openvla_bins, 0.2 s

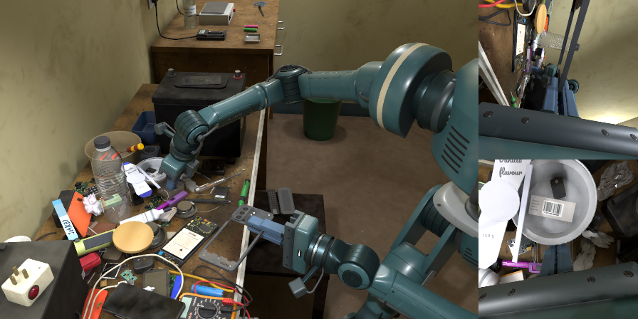R -176 65 1112, -32 66 68, 45 -52 73, 2. L 31 128 838, -85 -29 44, -2 -81 -58, 4. Camera 704, -2 -82 -57

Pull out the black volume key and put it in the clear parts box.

128 128 128 128 128 128 0 128 128 128 128 128 128 1
